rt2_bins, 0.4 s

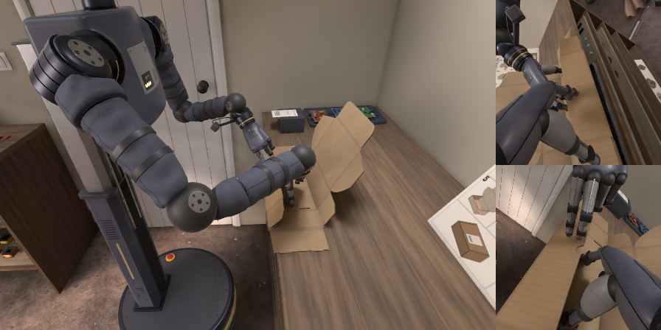R 498 -40 874, 2 3 -100, 0 100 3, 96, tips 14 -13 123, 23 105 125, 6 107 125, -10 40 66, -21 39 60. L 424 77 918, 38 14 -91, -27 96 4, 96, tips 15 12 123, 24 -106 124, 5 -108 125, -10 -40 66, -21 -39 60. Base. Camera 398 -736 1439, -3 83 -55, 100 0 -5

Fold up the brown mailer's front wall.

0 128 128 128 128 128 128 20 129 128 128 128 128 128 129 127 128 128 128 128 128 128 128 136 128 122 129 130 128 0 128 128 128 128 128 128 128 128 128 128 128 128 128 128 128 128 128 128
